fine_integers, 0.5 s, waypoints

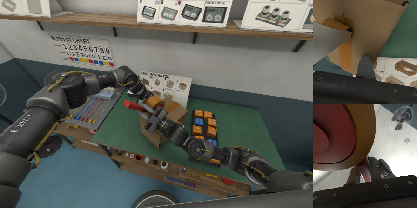R 474 41 384, 58 76 30, -47 61 -64, 22. L 620 -39 209, -1 -50 -87, 73 59 -35, 0. Base. Head -5 47. Camera 128 -7 759, 69 -6 -73, -9 -100 0
47363,4128,38362,-9353,8592,1639,2183,62037,-3926,20910,11452,26213,-7073,0,0,0,0,-873,8133

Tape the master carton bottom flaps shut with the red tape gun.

42125,10810,36362,-10296,8071,902,0,62032,-3953,20720,11434,26259,-7007,0,2,0,-2,-895,8141
